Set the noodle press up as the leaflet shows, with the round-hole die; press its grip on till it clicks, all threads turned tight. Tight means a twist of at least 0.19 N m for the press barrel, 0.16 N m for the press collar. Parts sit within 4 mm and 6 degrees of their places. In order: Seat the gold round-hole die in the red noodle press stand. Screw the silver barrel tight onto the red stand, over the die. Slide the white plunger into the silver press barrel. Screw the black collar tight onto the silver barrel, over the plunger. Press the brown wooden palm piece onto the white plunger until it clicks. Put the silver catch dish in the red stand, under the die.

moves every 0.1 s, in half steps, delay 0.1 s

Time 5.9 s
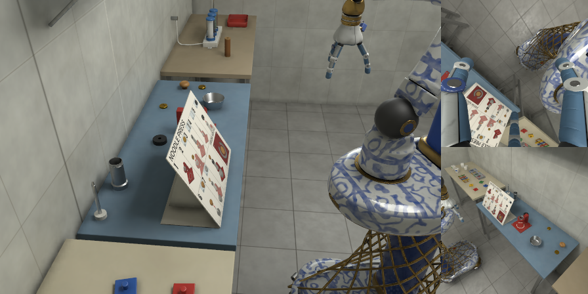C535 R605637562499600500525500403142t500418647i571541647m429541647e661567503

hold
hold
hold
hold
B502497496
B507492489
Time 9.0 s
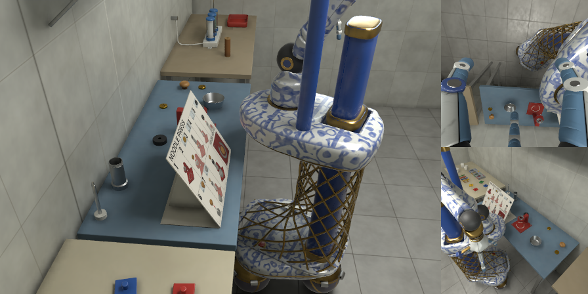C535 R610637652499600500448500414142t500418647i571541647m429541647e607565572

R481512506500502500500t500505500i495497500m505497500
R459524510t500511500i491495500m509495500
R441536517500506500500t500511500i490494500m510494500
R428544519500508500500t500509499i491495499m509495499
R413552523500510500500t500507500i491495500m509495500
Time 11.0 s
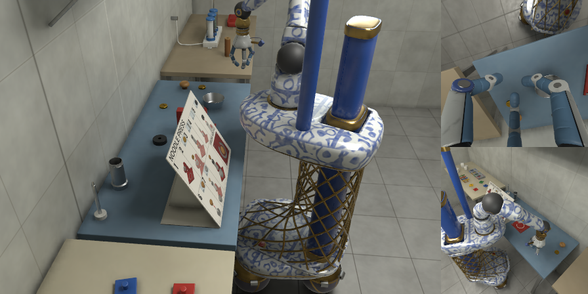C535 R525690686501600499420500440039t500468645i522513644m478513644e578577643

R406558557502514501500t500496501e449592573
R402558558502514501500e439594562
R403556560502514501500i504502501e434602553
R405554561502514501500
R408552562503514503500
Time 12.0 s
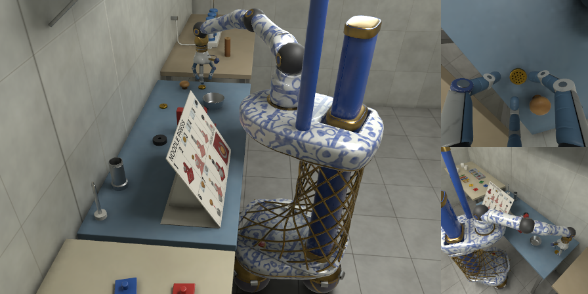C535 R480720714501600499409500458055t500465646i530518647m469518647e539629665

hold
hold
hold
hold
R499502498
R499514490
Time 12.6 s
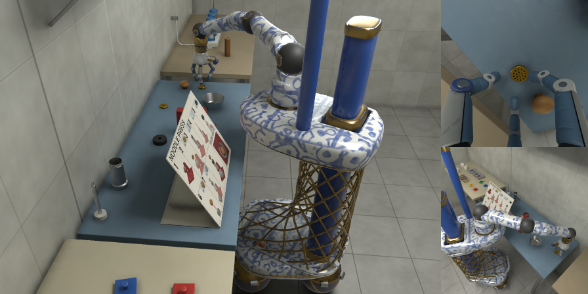C535 R479721715500600500409500459055t500465646i530518647m469518647e537631665

R499528482
R499530488
R501526496t500502500i497498500m503498500
R500520500t500504500i495497500m504497500
R500514500t500504500m504497500
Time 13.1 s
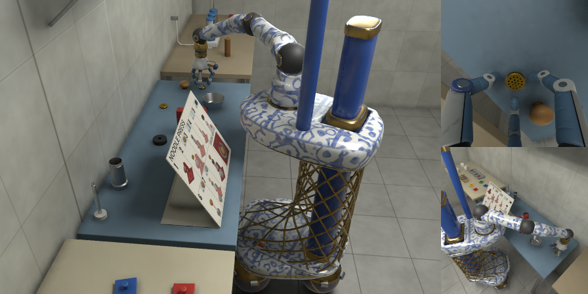C535 R479727712500600500409500459054t500465646i530518647m470518647e537633665

R500508500t500504500i495497500m505497500
Rt500504500i495497500m505497500
Rt500504500m505497500
Rt500504500i495497500m505497500
Rt500504500i495497500m505498500
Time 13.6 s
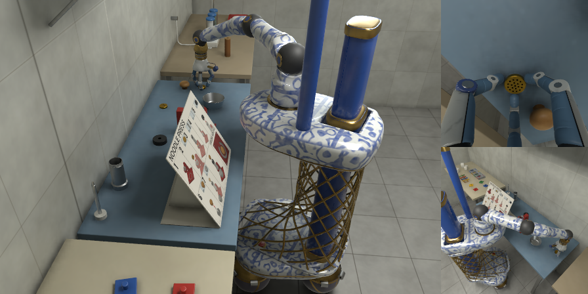C535 R479728712500600500409499459039t500472646i524514647m477513647e537635665

Rt500504500i499500500m501500500
Rt500502499i496498498m504498498
Rt500504498i492496496m508495496
Rt500507497i488493495m512493495
Rt500508497
R500500500
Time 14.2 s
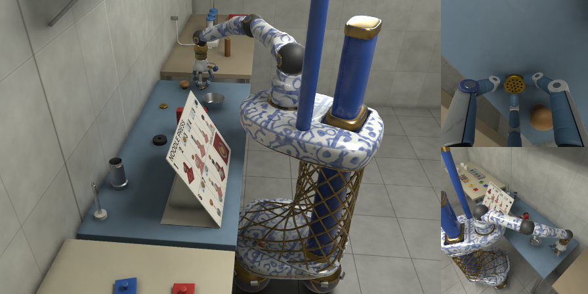C535 R479729712500600500409500459034t500475646i522513646m479512646e537635665

R501488498
R502472493
R502456472500494500500
R502446449500488500500e525426499
R505444424499476498500e531414493
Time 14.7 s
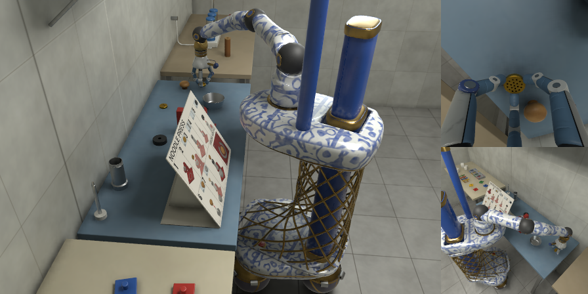C535 R479722708500600500410500456034t500475646i522512646m479512646e540629665

R505446403499464498500
R504450393499456498500
R503454391498454499500
R503456389498452499500
R503456389498450499500
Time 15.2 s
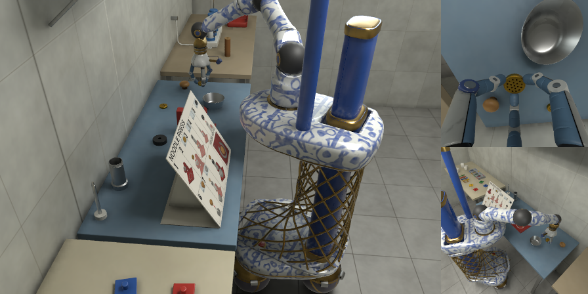C535 R480708681500600501431501428034t500475646i522512646m479512646e548607662

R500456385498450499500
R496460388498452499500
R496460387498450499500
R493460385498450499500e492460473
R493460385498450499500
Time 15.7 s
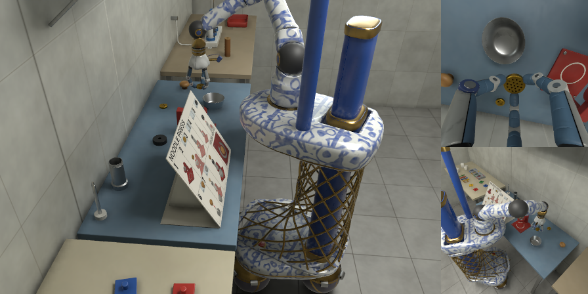C535 R480697651500600501470501405034t500475646i522512646m479512646e550594656

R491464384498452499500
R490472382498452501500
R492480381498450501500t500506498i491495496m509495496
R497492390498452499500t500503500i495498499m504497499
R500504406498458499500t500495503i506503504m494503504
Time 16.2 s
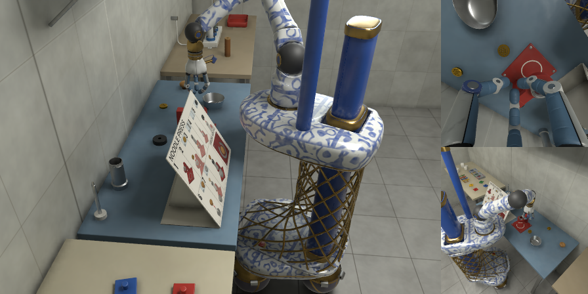C535 R478690620500600501515501401013t500482643i511507642m490506642e544587649

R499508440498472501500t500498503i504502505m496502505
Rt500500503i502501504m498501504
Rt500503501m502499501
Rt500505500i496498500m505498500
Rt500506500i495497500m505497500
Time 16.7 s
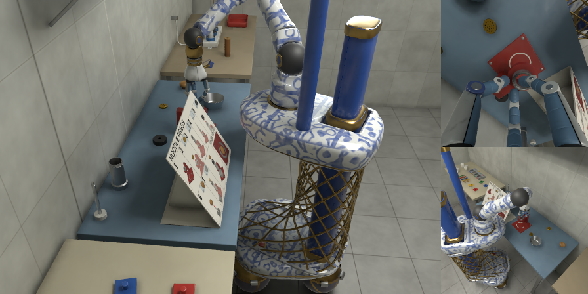C535 R478691610500600500531500405017t500482647i514508647m487507647e538588647

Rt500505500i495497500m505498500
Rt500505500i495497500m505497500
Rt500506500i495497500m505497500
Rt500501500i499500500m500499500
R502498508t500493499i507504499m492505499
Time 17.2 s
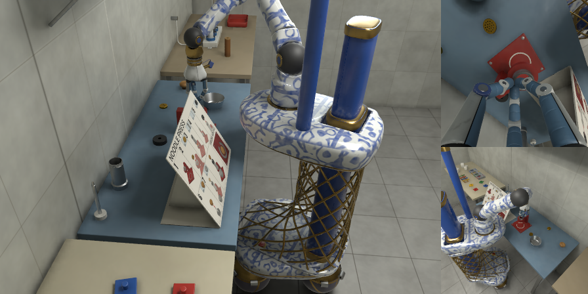C535 R478691610500600500531500405001t500491647i508504647m493504647e538588647

R503494518500498500500t500487499i512507499m487508499
R503496539t500483500i516509500m484510500
R505502559500498500500t500482500i517510500m483510500
R506524571502496499500t500486500i513508500m487508500
R509550579t500492500
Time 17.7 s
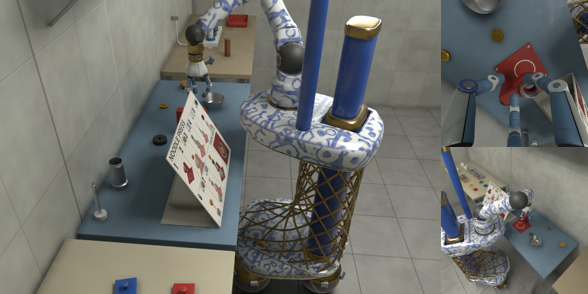C535 R479691620500600499533500406043t500470646i525514647m475514647e543589650

R509572579500498500500m496502500
R508584571500498500500
R510590562502496499500
R510584549
R508566533
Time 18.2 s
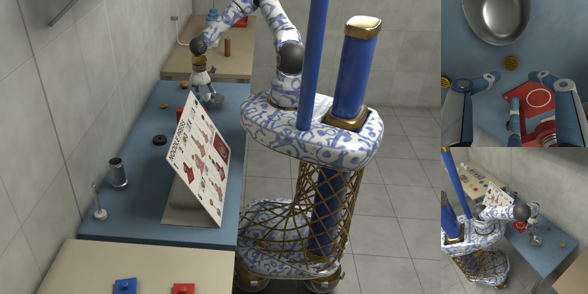C535 R481712638500600499536499407055t500464647i530518646m470518646e545602659

R504546520502498501500
R502524508
hold
R499500498500500500500
hold
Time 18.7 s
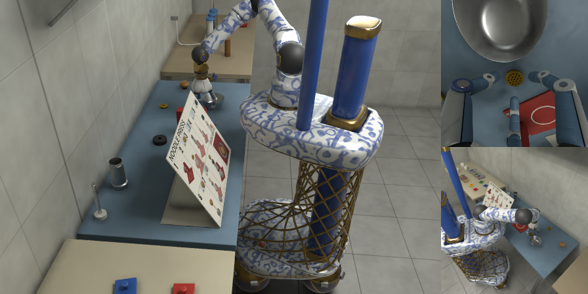C535 R482720642500600500537500407055t500464647i530518646m470518646e544609662

hold
R498516501
R496538499t500501500i499499500m501499500
R496540499t500505500i496497500m504498500
R500524500
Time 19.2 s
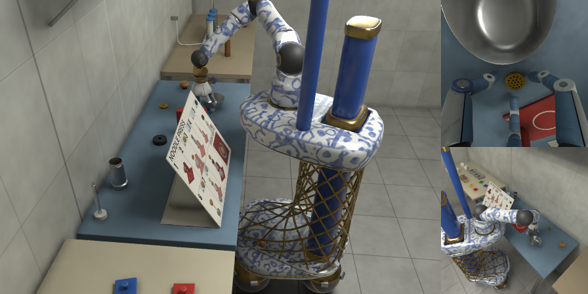C535 R481726642500600500537500407054t500465647i530518646m470517646e542612662

R502512499t500505500i496498500m504498500
Rt500505500i496498500m504498500
Rt500505500i496498500m504498500
R501502502t500505500i496498500
Rt500505500i496498500m503498500
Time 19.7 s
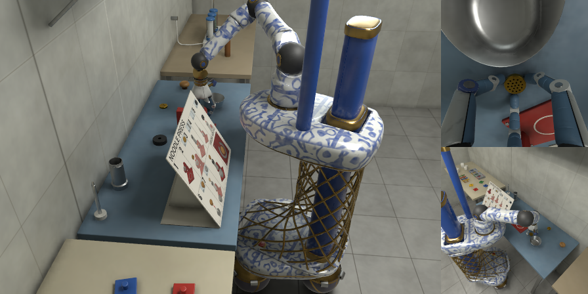C535 R481728641500600500537500407040t500473646i524514646m475515646e541614663

Rt500505500i496497500m503498500
Rt500499500i501500500m503498501
Rt500502499i498498499m501499500
Rt500505498i494496498m505497498
Rt500510496i489494495m508495496
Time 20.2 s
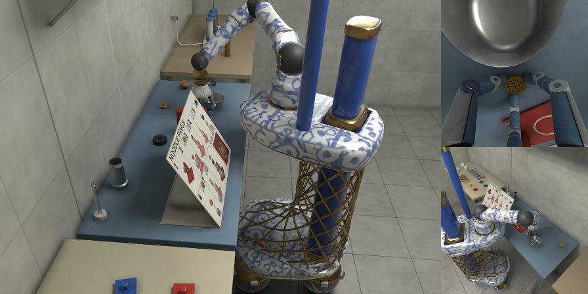C535 R481728641500600500537500407036t500476647i523514647m477514646e541614663

Ri488493495m510494496
R500488500
R499470498
R492440488
R484410473
R479394458e502432470
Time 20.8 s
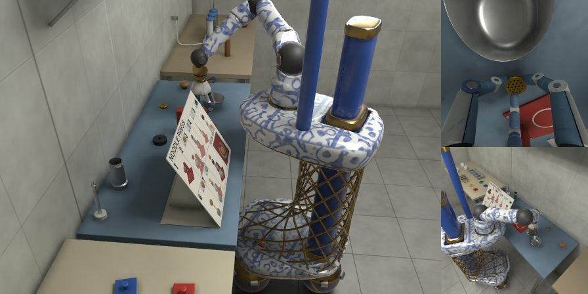C535 R481721641500600500537500407034t500477646i522513646m478513646e542610662

R479388444
R485396427498502501500
R492412415
R500440406
R507470404
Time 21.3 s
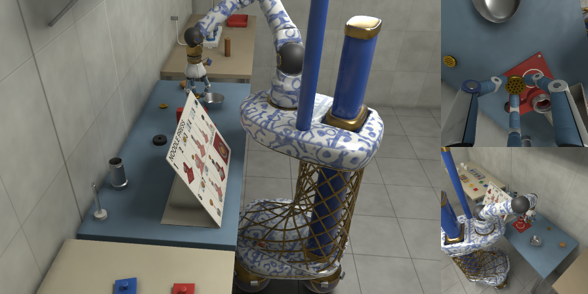C535 R477694625499600500536501407034t500477646i522513646m478513646e542592652

R509494424
R505510455
R503514480
hold
hold
